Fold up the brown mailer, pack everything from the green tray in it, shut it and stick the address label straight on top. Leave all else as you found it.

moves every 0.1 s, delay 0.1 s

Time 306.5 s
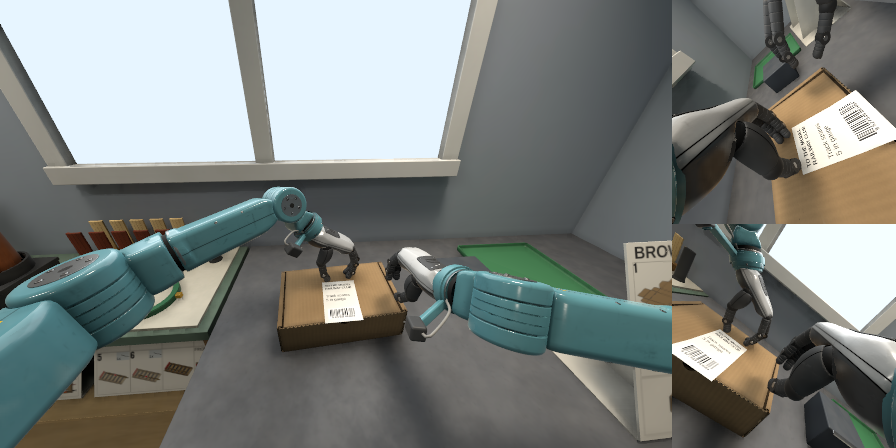C529 R522585335483588545487453587026t515527624i521567625m504567625e604564285 L499595357500600500406500467036t513479624i521428625m504428625e425555301 E500529

R453518479512503497500e444526527 Lt499504501
R465521476511505498500e450528518 Lt499504501
R476524479509506498500e459526509
R484521494506504498500e473518504
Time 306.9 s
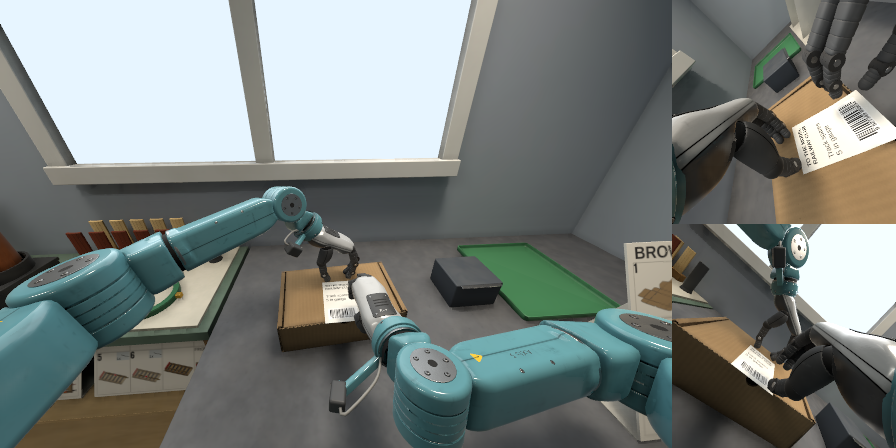C529 R505593327489579560490439579026t515527624i521567625m504567625e583575293 L499595357500600500406500467035t514478624i521428625m504428625e426555301 E500529

R488515508503502499500e485508502 Lt499505501
R493509514
R497503512 Lt500505500
R499496507500500500500
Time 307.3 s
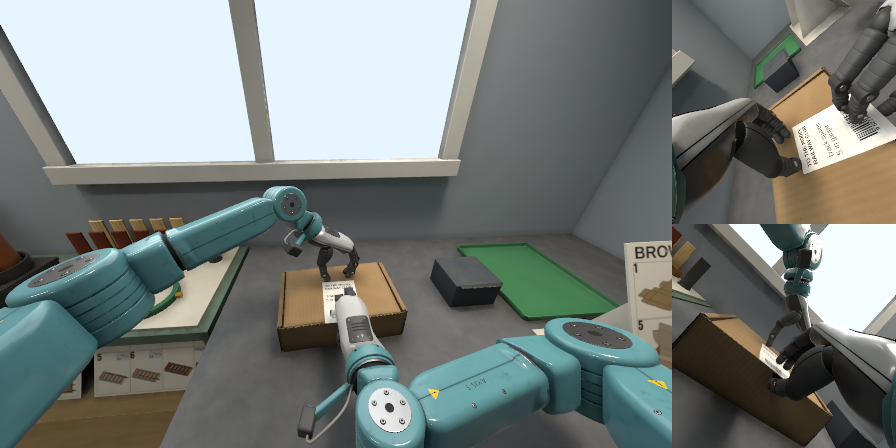C529 R501598329492577564492436576026t515526624i521567625m504567625e579577294 L499595357500600500406500467036t514478625i521428625m504428625e426555301 E500529

R500492504502500500500
R500490502506500501500 Lt500505501
R500488501510500501500t501505500
R500490502513500501500t501505500 Lt501505501
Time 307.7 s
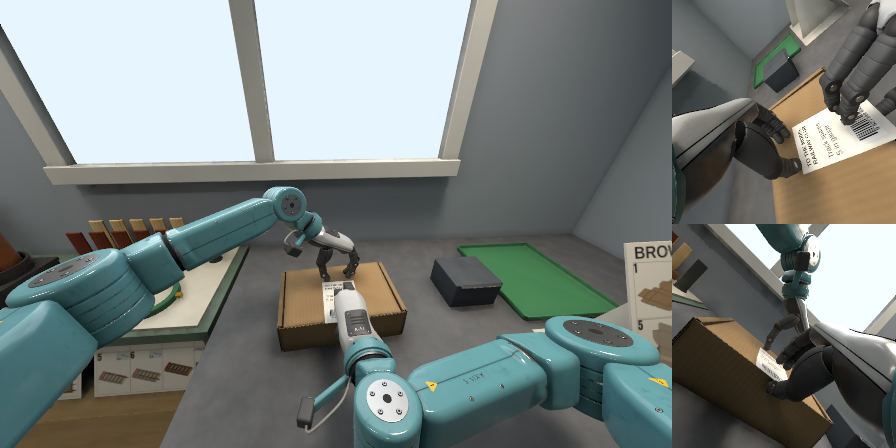C529 R501595330492573568493432573029t514524625i521567625m504567625e579576294 L499595357500600501406500467036t514479624i521428625m504428625e426555301 E500529

R499492504514500502500e498498501
R499496503509500501500t501502500e498498501 Lt501505501
hold
Rt500499500
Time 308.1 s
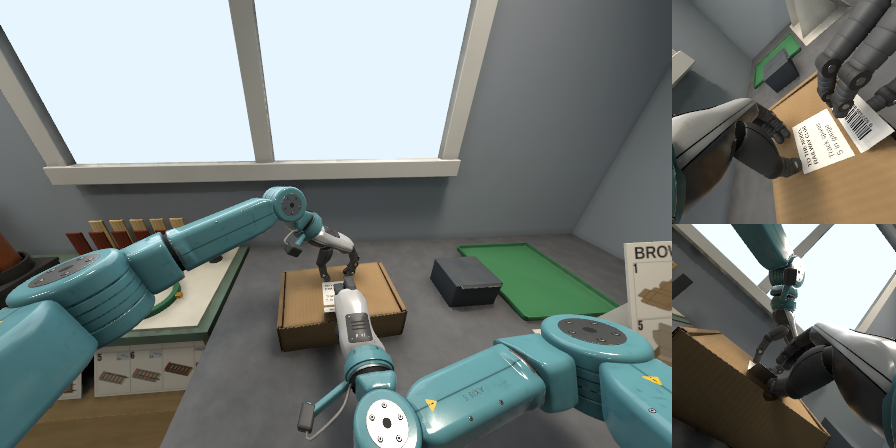C529 R501591331491562578494421562025t515527625i521567625m504567625e578576295 L498595357500600500406500467036t515479624i521428625m504428625e426555301 E500529

hold
hold
R500503499t500506500i500495500m500496501 Lt501505501
R501506498
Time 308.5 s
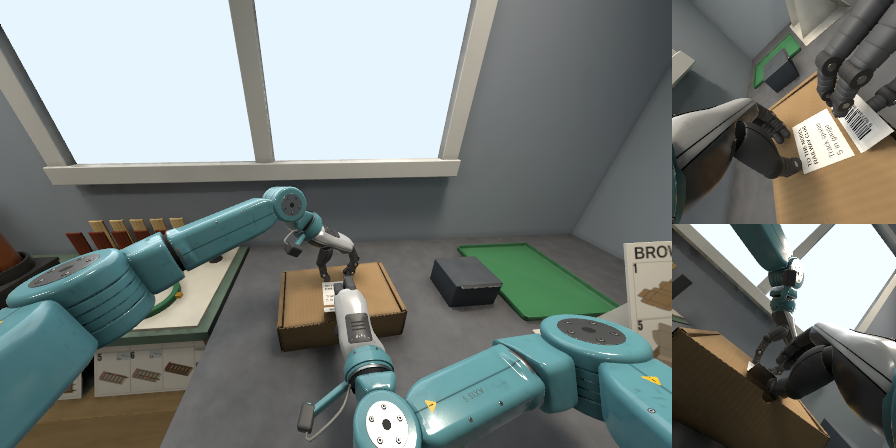C529 R501591331491562578494421562026t515527625i521567625m504567625e578576294 L498595357500600500406500467036t515478624i521428625m504428625e426555301 E500529

R501507497t500506500i500494500m500495500
R500506496t500506500i500494500m500494500
R500504497t500505500i500494500m500494500
Rt500505500i500494500m500495500
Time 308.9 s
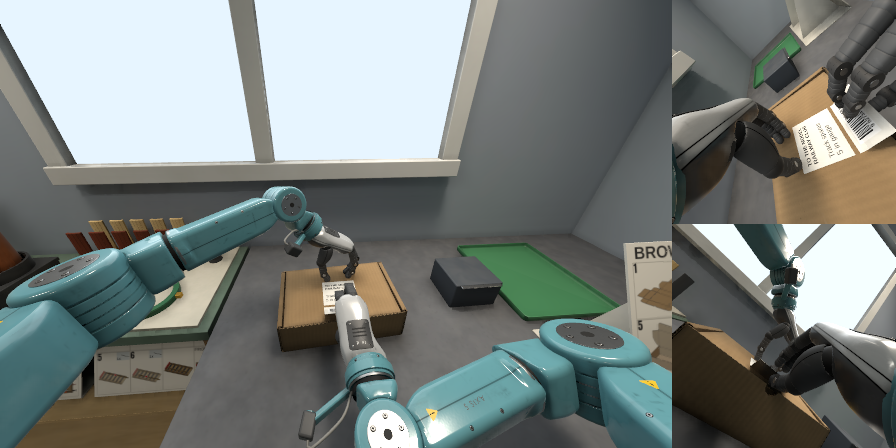C529 R501594329491562578493422562011t516534625i521560626m504560626e578578294 L498595357500600500406500467036t515478624i521428625m504428625e426555301 E500529

R500501501t500506500i500494500m500494500
Rt499505500i500494500m500494500
Rt499505500m500494500
Rt500506498i500495498m500498499 Lt501506501
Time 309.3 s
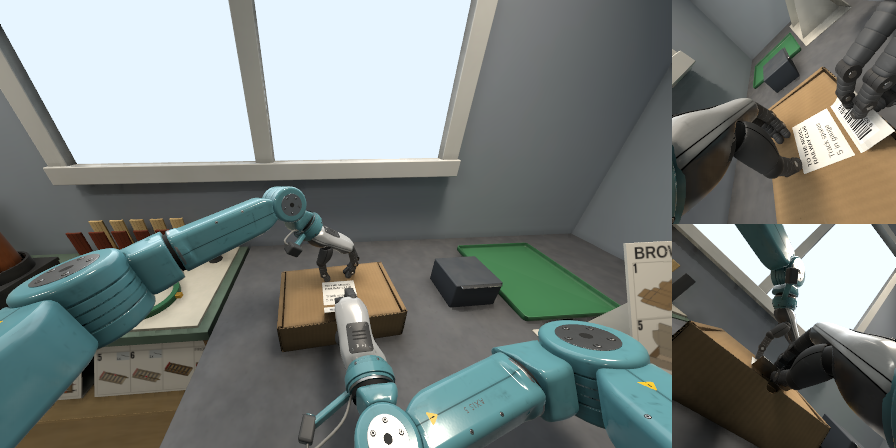C529 R501594329491562578494422562000t515540625i521553626m504554626e578578294 L498595357500600500406500467036t515478624i521428625m504428625e426555301 E500529

Rt501513495i500492496m500497497
Rt502520492i499488495m500495497
Rt502519492i499488495m500495497
R500496503504499501500m500494497
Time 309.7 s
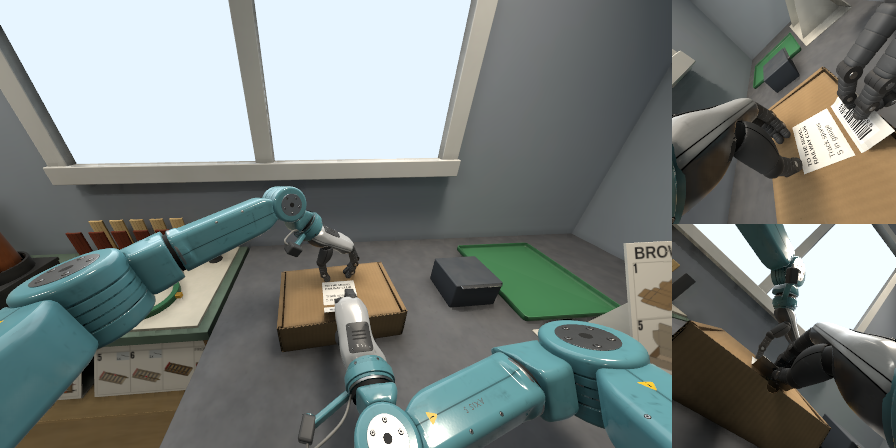C529 R501594330491562578494422562000t515542624i521552626m504553625e578578294 L498595357500600500406500467036t515479624i521428625m504428625e426555301 E500529

R500488507510497502500
R499481510512496502500i498487494e507489503 Lt501506501
R499475509508497501500e505485505
R499472508504499500500e503484505
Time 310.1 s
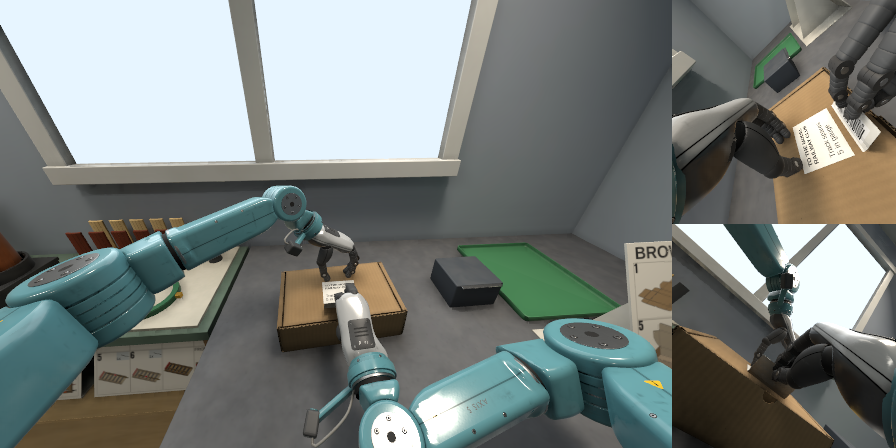C529 R501589332487552584493415552000t515539625i522552626m504552625e580575295 L499594358500600501406500467036t515479625i521428625m504428625e426554301 E500529

R499469505i499489495m501497498e501485504
R500468502e501485504 Lt502505501
R500468499t503528489i499493497m501500500e501485505
R500474497t501524492m500499500e500488504 Lt503504501
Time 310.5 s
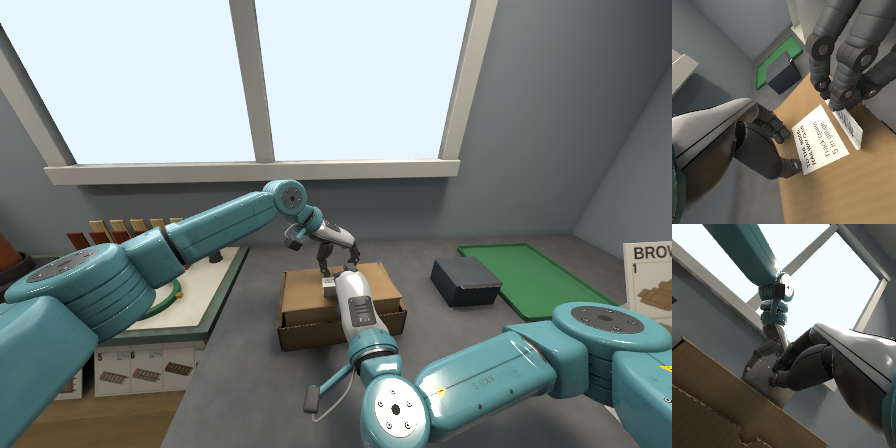C529 R501579335487552585492414551000t516532627i521545623m504549623e581569296 L499592358500600501406500467037t514480624i521428625m504428625e427553301 E500529

R500481497t500519495i500502502m500501501e500492502
R500491498t500518495i500504502m500501501e500496501
Rt500520495i500503501e500498501
Rt500522495i500501500 Lt504504502
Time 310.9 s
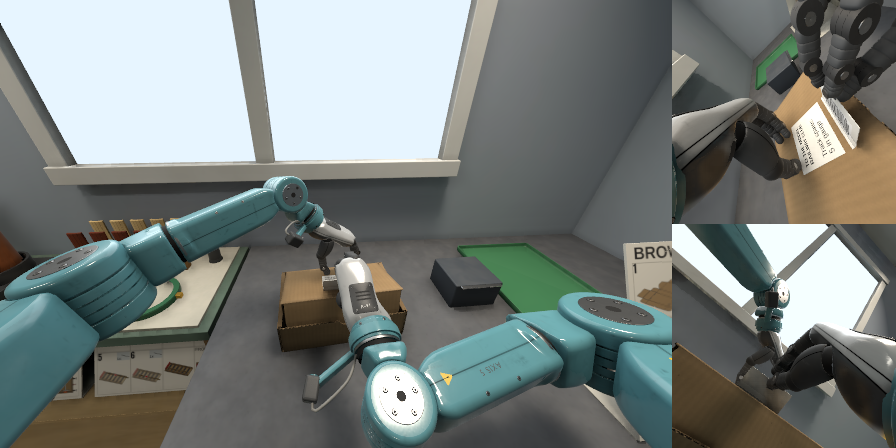C529 R501575334487551585492414551005t516528627i521546624m505550624e581568297 L499591358499600501406499467037t514479624i521428625m504428625e427553301 E500529

Ri500499500 Lt505503502
Rt501524494m500499500
Rt501515495i500497499
Rm500499499 Lt500499500
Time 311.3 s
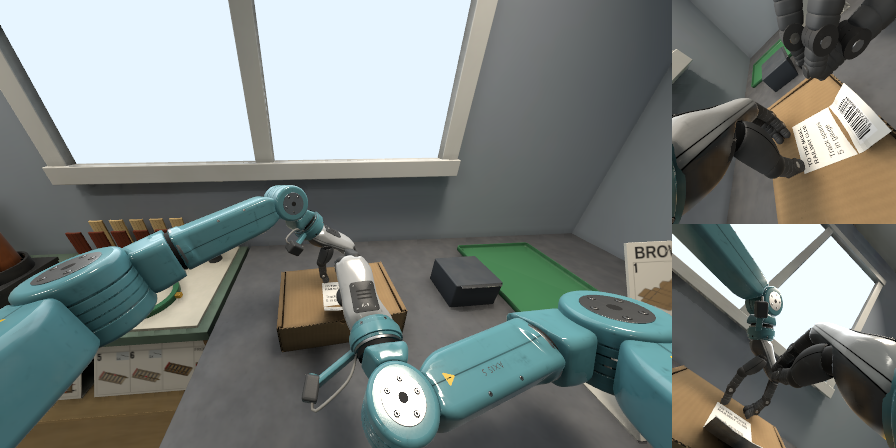C529 R501573334486550585493414550000t514541625i521550625m505550625e581567296 L498595357499600500406499467039t518482625i521428625m504428625e426555301 E500529

Rt502512496 Lt499499500
Rt502513495i499493497m500498499
R501502501t502514495 Lt498498499
R511503504493499500500t501503499i500503501m499508502 L498503500
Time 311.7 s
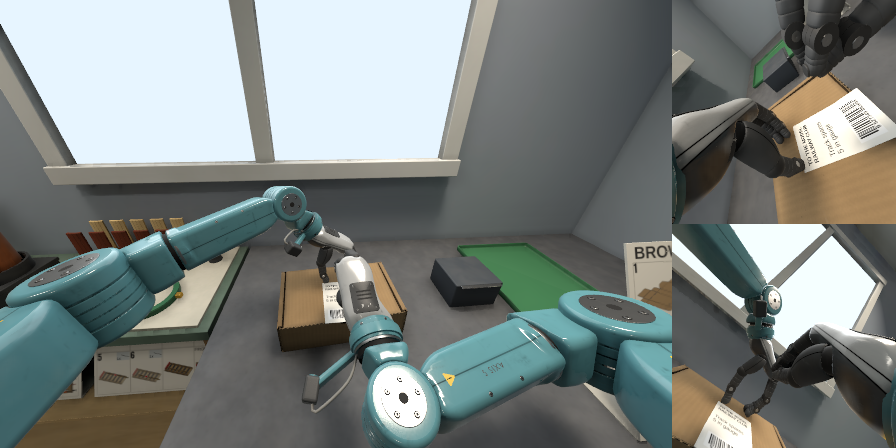C529 R501573334486551585493414550000t514542624i521550625m505550624e581567297 L498595357500600500406500467038t517481625i521428625m504428625e426555301 E500529

R524504508485497500500t500474503i501528504m499529505 L497496501t498497499
R537504513478496500500t500453501i502545502m500549502e550480481 L495490499t498497500
R544504517475495500500t501449498i499543499m500546499e557473473 L494487493500500500500t499499500
R549504516474495501500i499531495e556473466 L491491483498500506500
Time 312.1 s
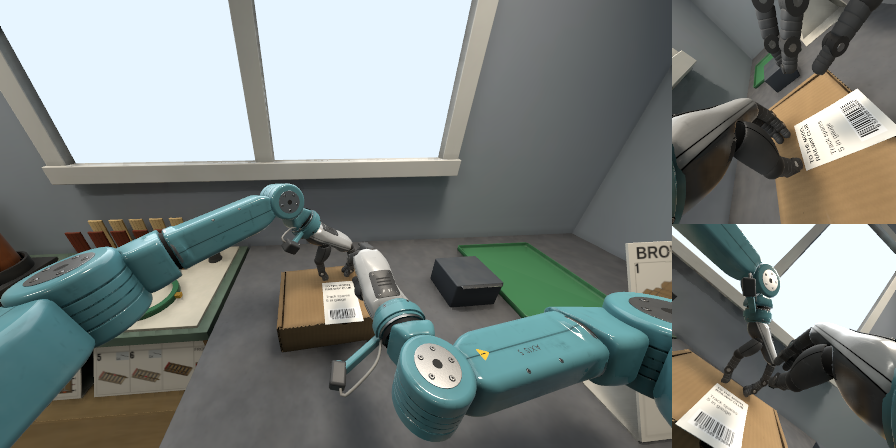C529 R512575337483569570490428568059t514511627i523584629m504587629e599560289 L497593356500600500406500467036t515478624i521428625m504427625e423553300 E500529

R551504513475496502500m500512497e551476462 L491496474495500512500e493483499
R550504515477497502500e540478464 L494503477496500511500
R548503521478498501500 L498508487
R546502525478498500500 L500513495499500501500
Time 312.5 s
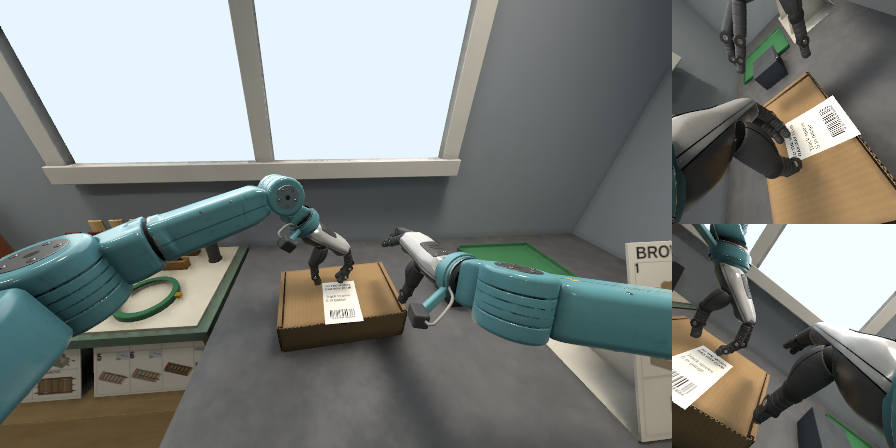C529 R532578343479588542487455588096t515488623i522605624m504606625e616551275 L493592348487599496406487467036t515478624i521428625m504428625e420549300 E500529

R546500523479499499500 L500513499
R543499518482500499500 L500508500
R537500514485500498500
R524501509491500498500 L499500500
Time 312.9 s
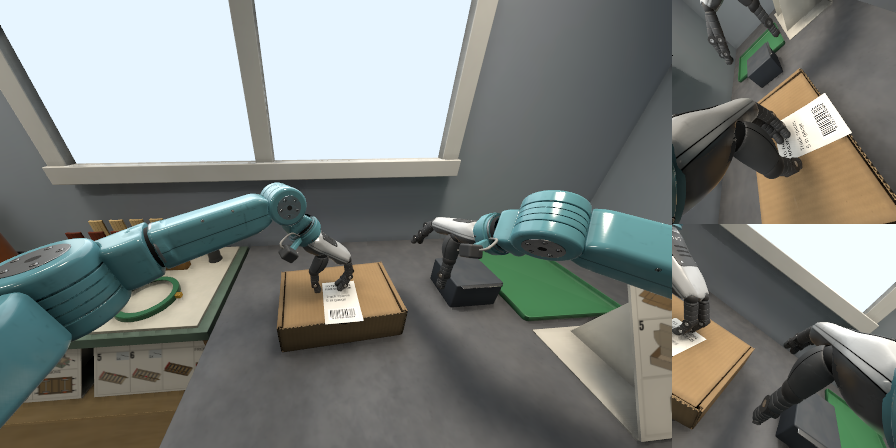C529 R551578351479597516485481597096t515488623i522605624m504607625e619547271 L494595347488599496406487467035t515478624i521428625m504428625e420551300 E500529

R509500503496500499500 L499494500i501499501
L500490497m500499501
L501490492
R500501500 L502494483
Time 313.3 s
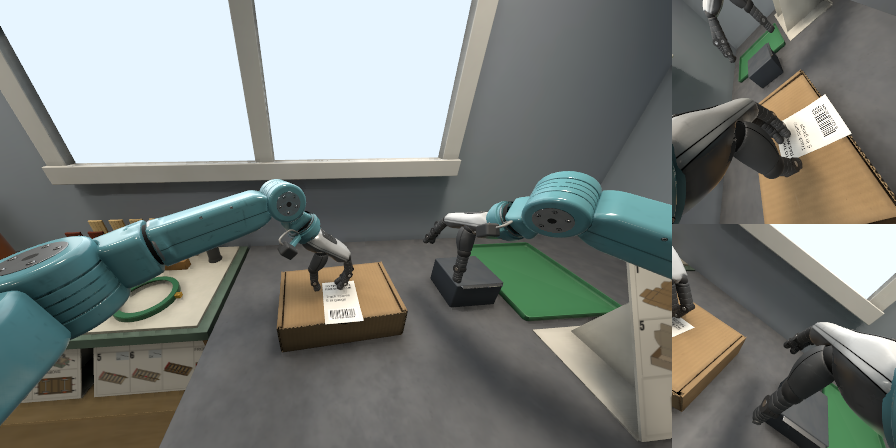C529 R555577352481598510485487598096t515488623i522605624m504607625e619546271 L494592346487599496406487467036t515478624i522427626m504427626e420549300 E500529

L504499477
L504504480
L502509489
L500511496
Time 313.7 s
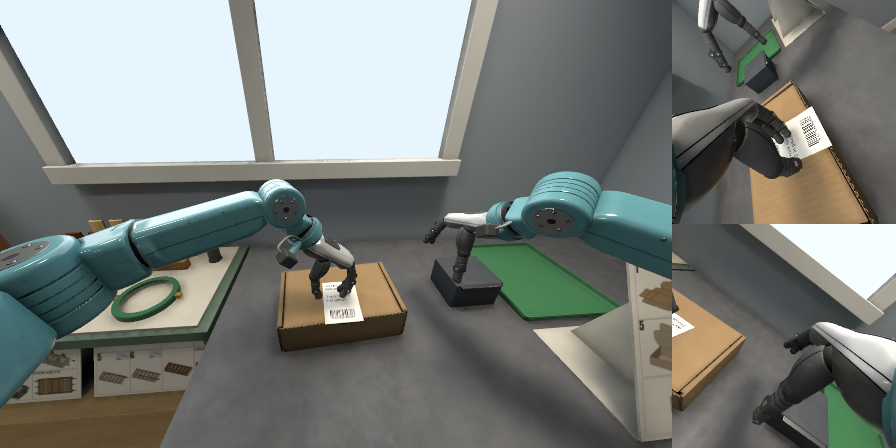C529 R555578352481598510485487598096t515488623i522605624m504607625e619546271 L495592338487599496406487467036t515478624i522427626m504427626e416550299 E500529

L500512499
L500508499
hold
L499500500m500499500
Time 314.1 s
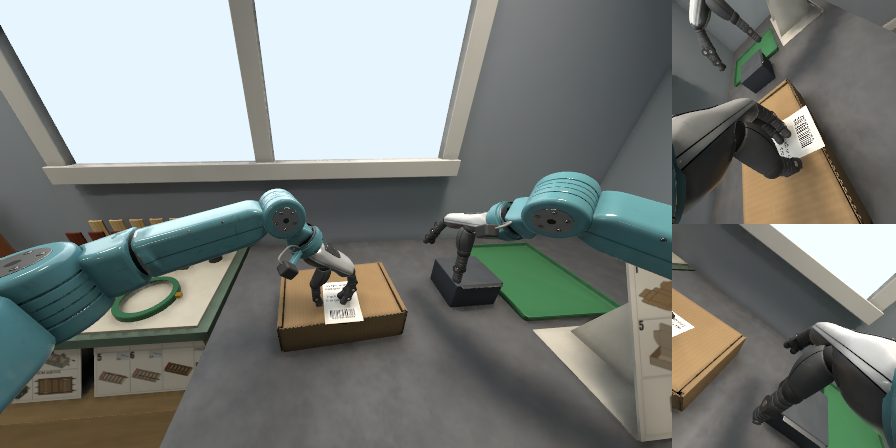C529 R555578352481598510485487598096t515488623i522605624m504607625e619546272 L495595338488599496406487467035t515478624i521428625m504428625e416551299 E500529

L499494500i499499500
L500490497e500490500
L502489493
L502494487
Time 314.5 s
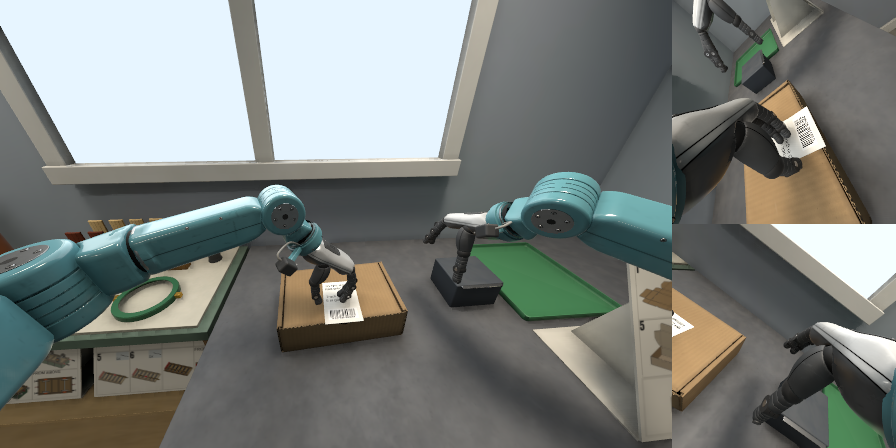C529 R555578352481598510485487598096t515488623i522605624m504607625e619546271 L495592337487599496406487467036t515478624i521427625m504427625e416548298 E500529

L502499483i501500500
L502505485
L502509491
L501512497
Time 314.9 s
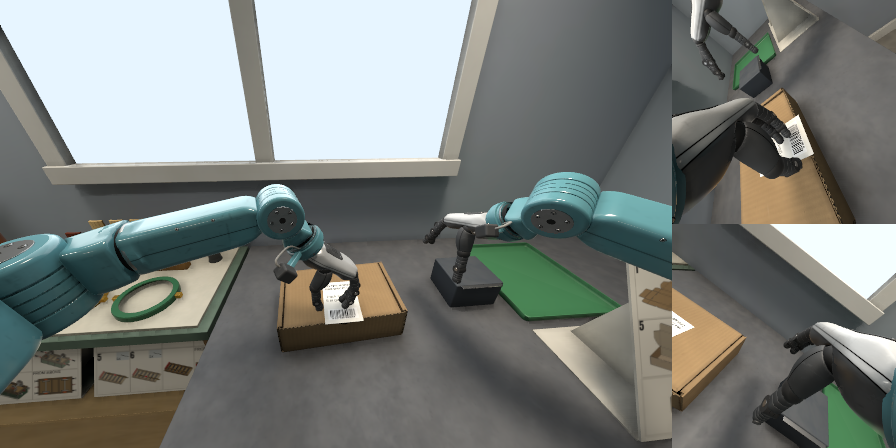C529 R555578352481598510485487598096t515488623i522605624m504607625e619546271 L496593331487599496406487467036t515478624i521427626m504427625e414549298 E500529

L500512499
L500508500
hold
hold
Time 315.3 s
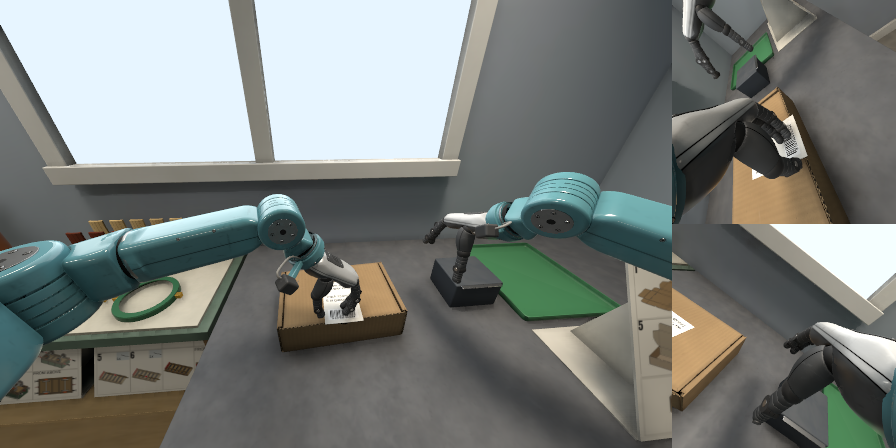C529 R555578352481598510485487598096t515488623i522605624m504607625e619546272 L497595331489599496406488467035t515478624i521429625m504427625e414551298 E500529

Li500498501
hold
Li500497501
hold
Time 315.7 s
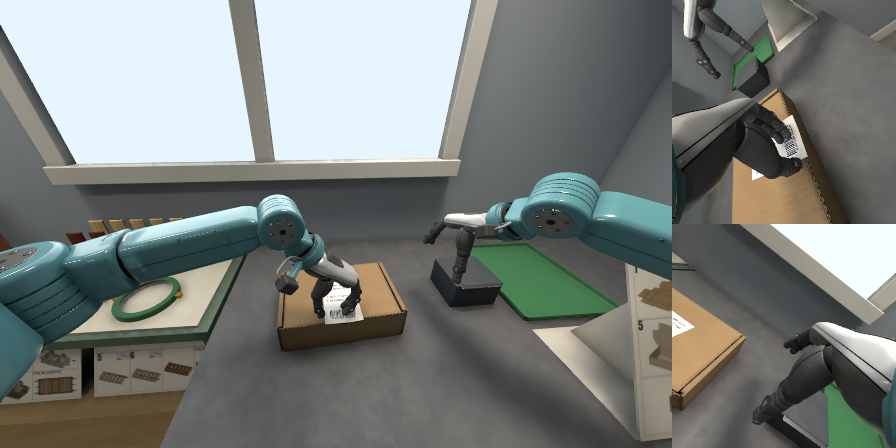C529 R555578352481598510485487598096t515488623i522605624m504607625e619546272 L497595331489599496406488467035t515478624i521430625m504427625e414551298 E500529

Li500496501
hold
L498505500i500495501
L498499500
L500494501500500500500
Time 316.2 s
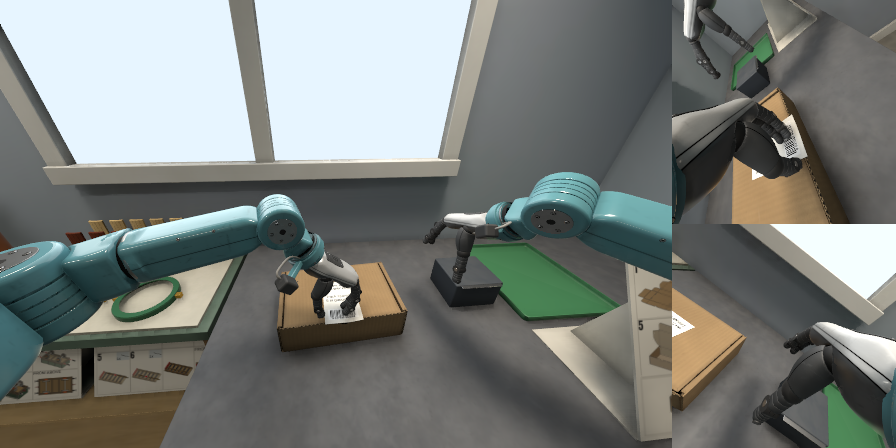C529 R555578352481598510485487598096t515488623i522605624m504607625e619546271 L496595331488599496406487467036t515478624i521428625m504427625e414550298 E500529

L505491504502500494500
L509494506503500491500i500501500
L511503504502500494500i500502500
L511509503i500503499
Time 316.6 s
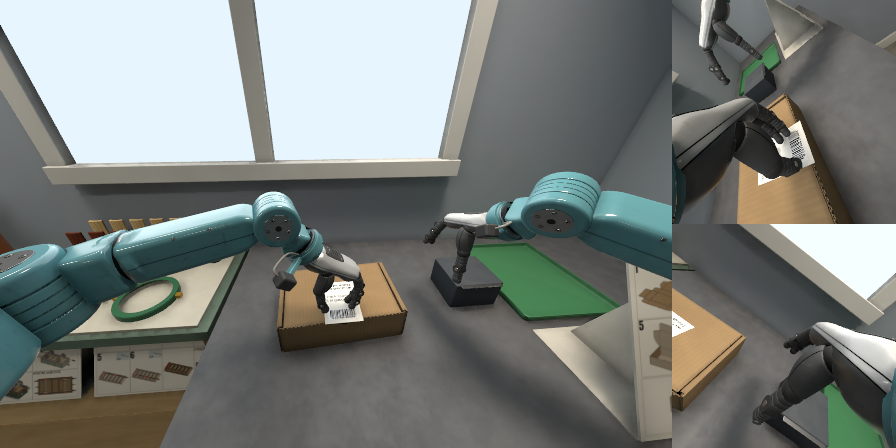C529 R555578352481598510485487598096t515488623i522605624m504607625e619546271 L500593332497600498406497467037t515478624i521426626m504427625e413552298 E500529

L507513501
L502512500i500501500
L500507499
L499505499500500501500
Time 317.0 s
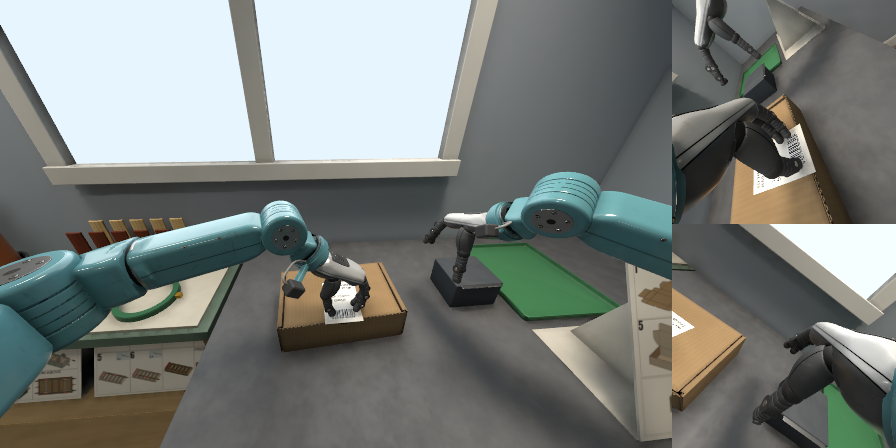C529 R555578352481598510485487598096t515488623i522605624m504607625e619546272 L502596333498600499406498467035t515478624i521429625m504427625e414554298 E500529

L499499500i500498501
L499494501
L499490504
L498491509
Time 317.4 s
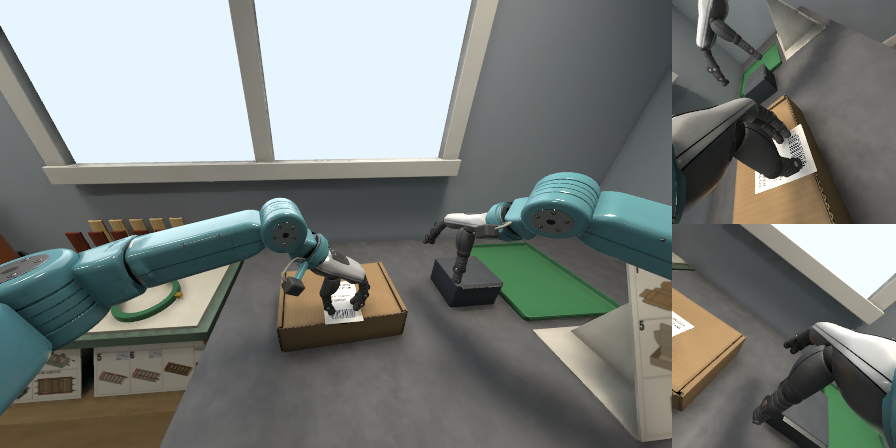C529 R555578352481598510485487598096t515488623i522605624m504607625e619546271 L502593333497600499406497467036t515479624i521427626m504427625e415553298 E500529

L497496516e505495502
L497502518
L498507513
L499510506
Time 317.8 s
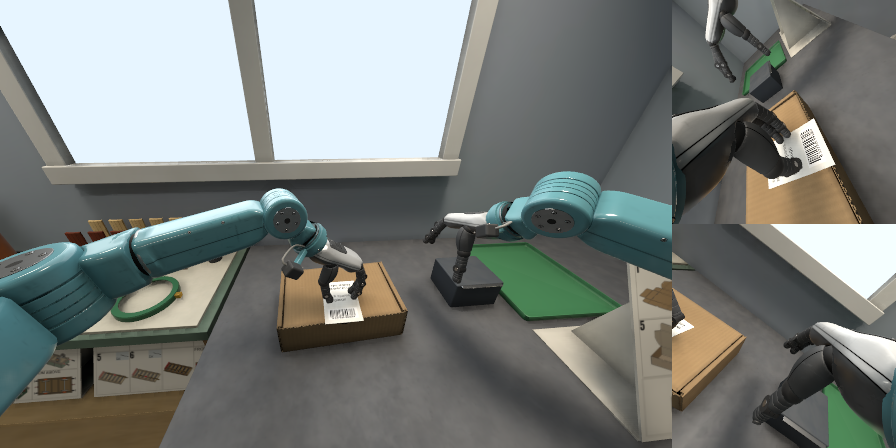C529 R555578352481598510485487598096t515488623i522605624m504607625e619546271 L500593339497600498406497467036t515479624i521427626m504427625e417552299 E500529

L500511502
L500509501
L500507500
L499504500i500499500
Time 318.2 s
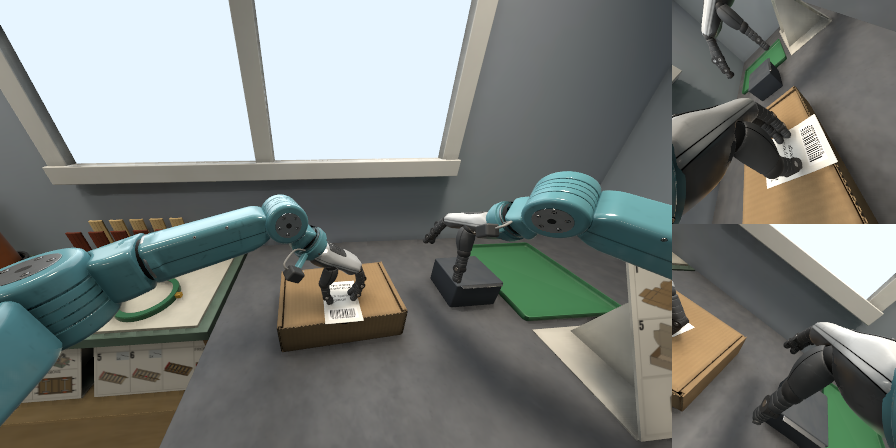C529 R555578352481598510485487598096t515488623i522605624m504607625e619546272 L501596340498600499406498467035t515479624i521429625m504428625e417554299 E500529

L499498500
L499493501
L499490506
L498492512
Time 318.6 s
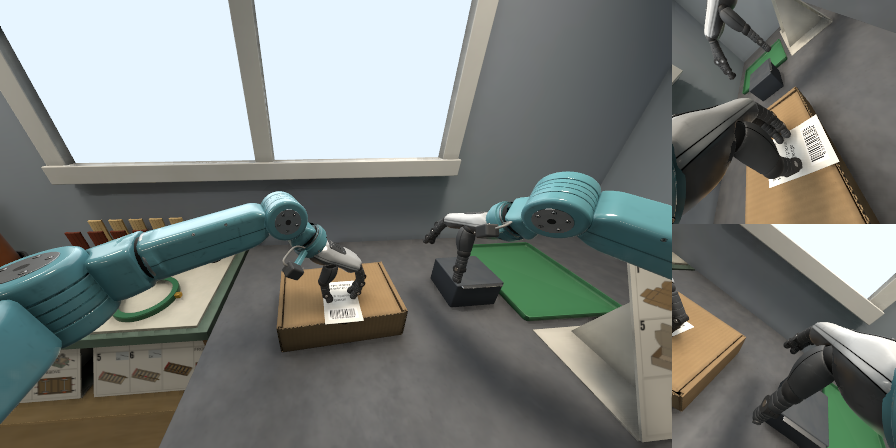C529 R555578352481598510485487598096t515488623i522605624m504607625e619546271 L500593341497600499406497467036t515479624i521428626m504427625e417552299 E500529

L497497520
L496501522
L497507516
L499510508
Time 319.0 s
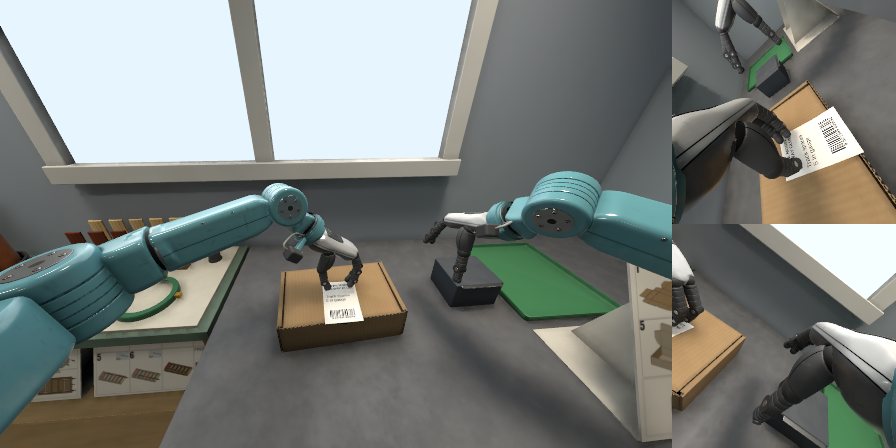C529 R555578352481598510485487598096t515488623i522605624m504607625e619546271 L499593349497600498406497467036t515479624i521428626m504427625e421553300 E500529

L500511502
L500508500
L499507500
L499505500
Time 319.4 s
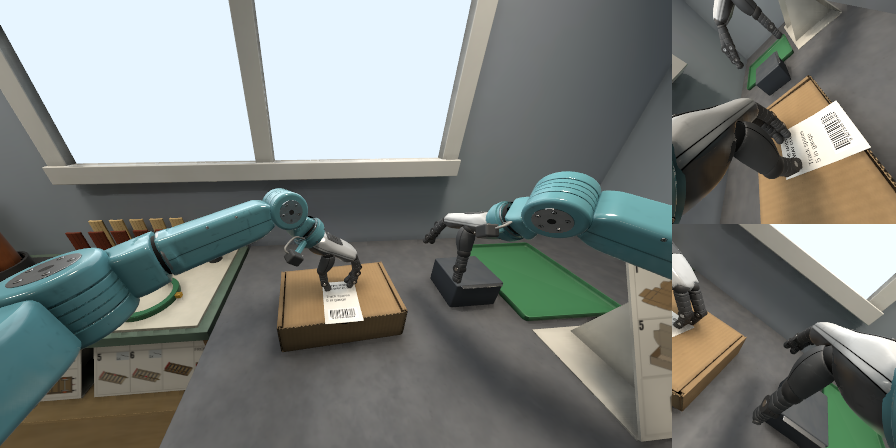C529 R555578352481598510485487598096t515488623i522605624m504607625e619546272 L499595350498600499406498467035t515479624i521428625m504428625e421554300 E500529

L499500500
L499493500e500491500
L500485500
L500482500
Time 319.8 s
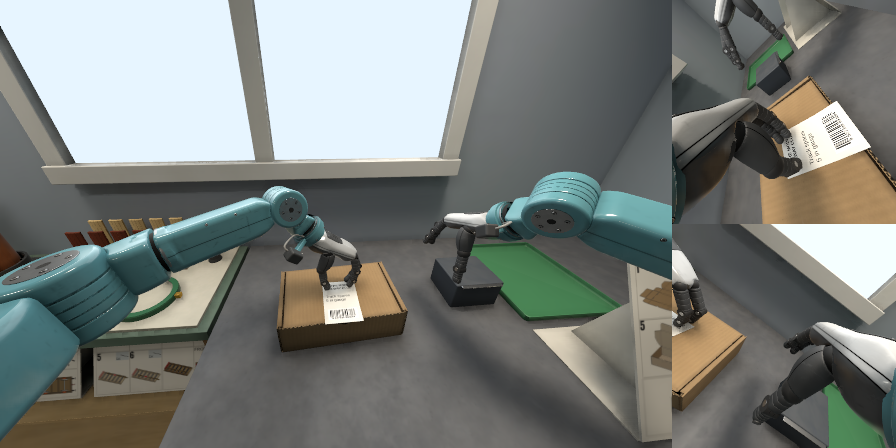C529 R555578352481598510485487598096t515488623i522605624m504607625e619546271 L499592349497600499406497467036t515479624i521427626m504427625e421552300 E500529

L500489499
hold
L500500500
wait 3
L486493494499490497500t500505500i500496500m500496500
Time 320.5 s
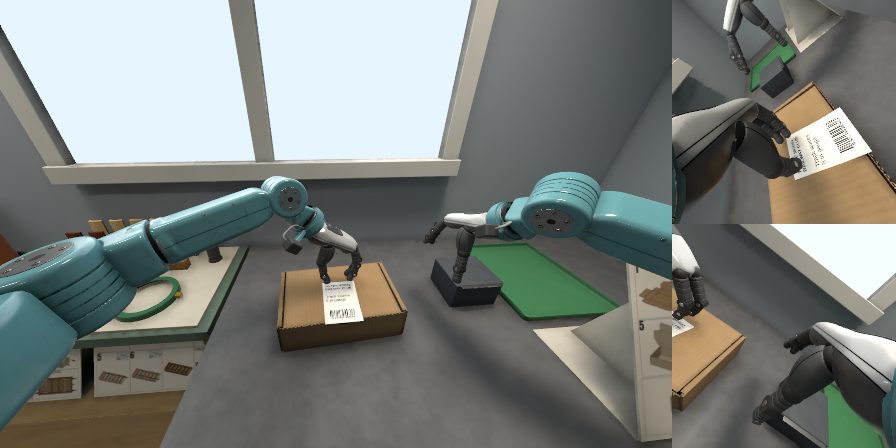C529 R555578352481598510485487598096t515488623i522605624m504607625e619546271 L499590349497600499406497467036t515479624i521427626m504427625e422550300 E500529

L471486487499479494500t500510500i500490500m500490500
L459482482499471492500t500515500i500485500m500485500
L456482481498468491500t500517500i500483500m500483500
L454485484499467491500t500518500i500483500m500483500
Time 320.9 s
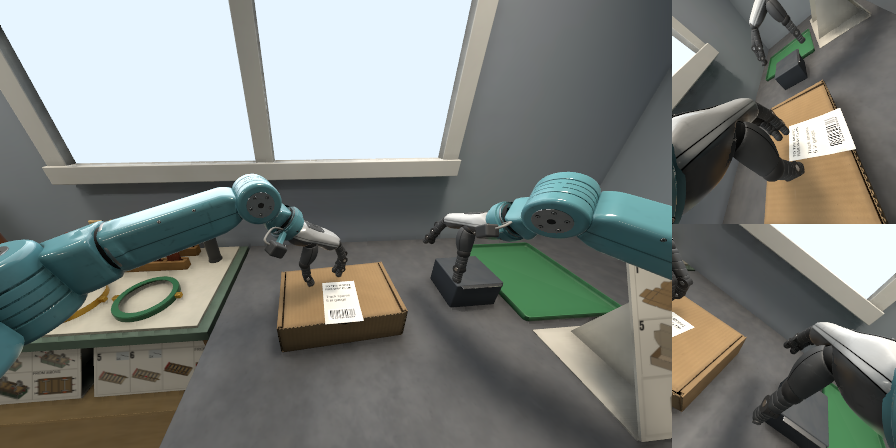C529 R555578352481598510485487598096t515488623i522605624m504607625e619546271 L487584344506600498421504439060t515490624i521415626m504415625e401548292 E500529

L453490486499467492500t500518499i500486500m500483500e454494468
L452493487499466492500t500514498i500490499m500487499
L452495489500466493500i500493498
L452496490500466493500m500497500
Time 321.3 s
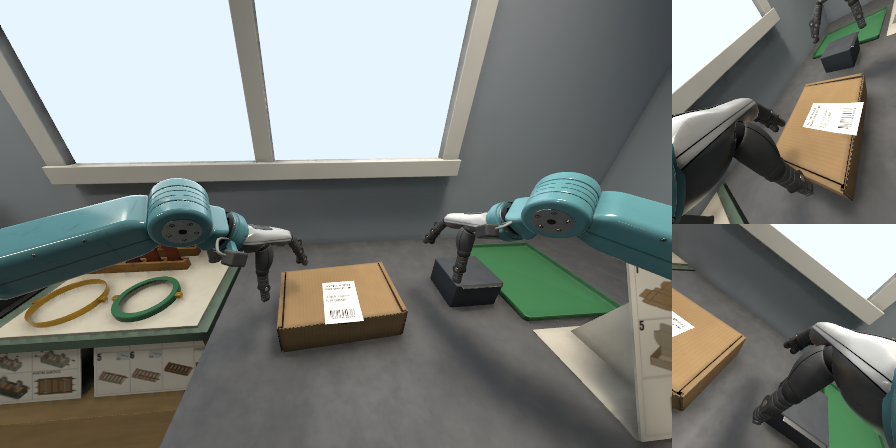C529 R555578352481598510485487598096t515488623i522605624m504607625e619546271 L467580338518598504460511409096t515510623i521398625m504396625e383547278 E500529

L453496490500467493500
L456496490500469493500
L462497492500473495500
L477498495500483497500
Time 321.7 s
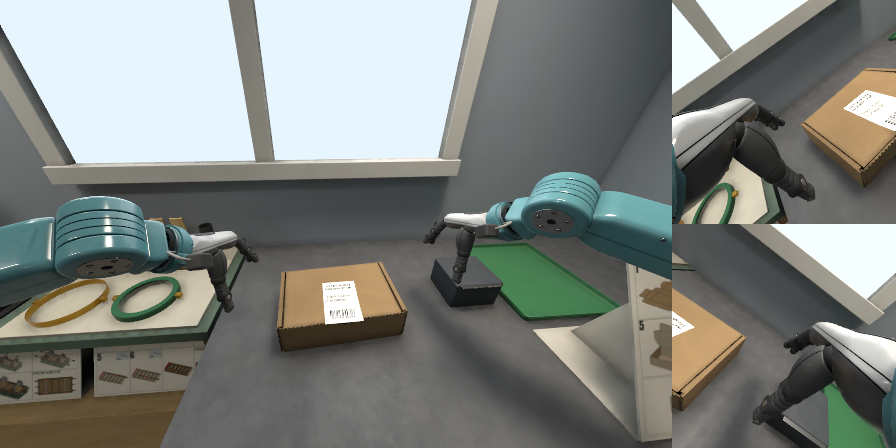C529 R555578352481598510485487598096t515488623i522605624m504607625e619546271 L448578334524596515506514401096t515512623i521398625m504394625e374548266 E500529

hold
hold
hold
hold
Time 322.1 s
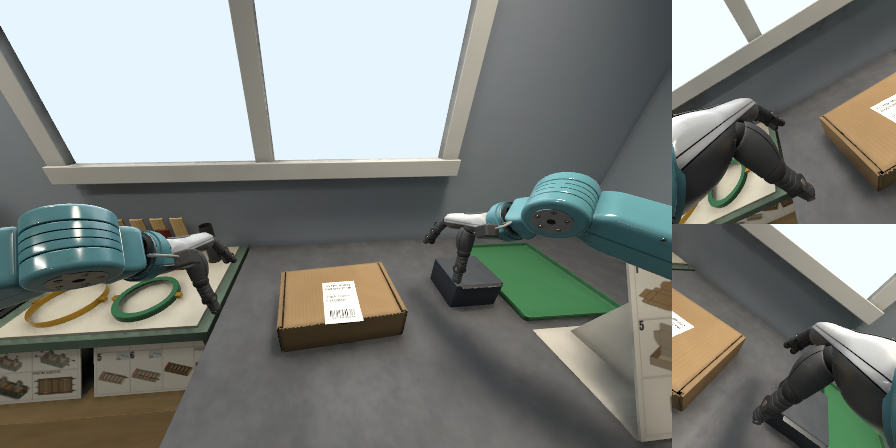C529 R555578352481598510485487598096t515488623i522605624m504607625e619546271 L444577333524596518516514402096t515512623i521398625m504394625e373548265 E500529

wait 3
L499500500
hold
L500500500
hold
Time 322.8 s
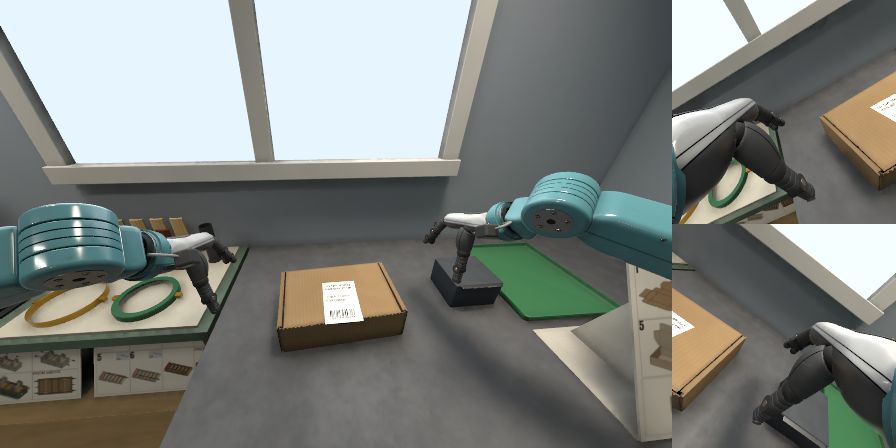C529 R555578352481598510485487598096t515488623i522605624m504607625e619546271 L444577333524596517516514402096t515512623i521398625m504394625e373548265 E500529

hold
hold
hold
hold
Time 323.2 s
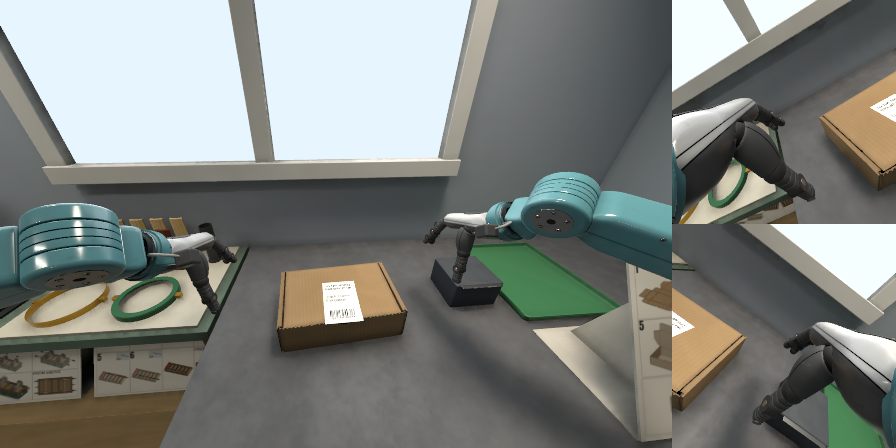C529 R555578352481598510485487598096t515488623i522605624m504607625e619546271 L444577333524596517516514402096t515512623i521398625m504394625e373548265 E500529

hold
hold
hold
hold
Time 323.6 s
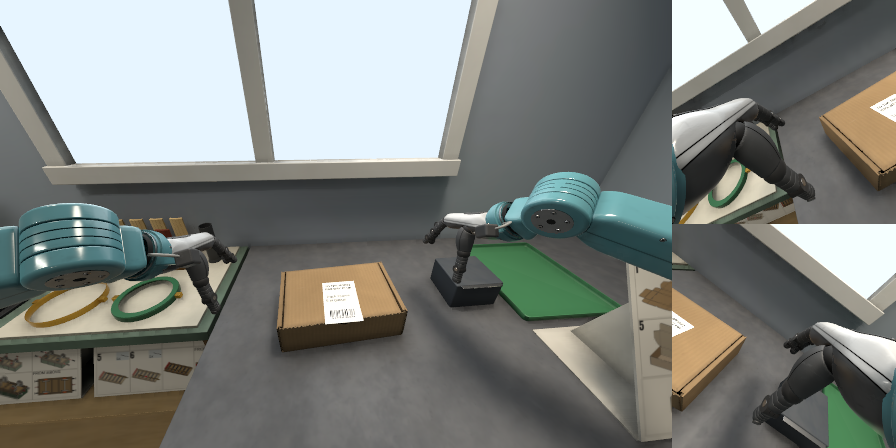C529 R555578352481598510485487598096t515488623i522605624m504607625e619546271 L444577333524596517516514402096t515512623i521398625m504394625e373548265 E500529

done
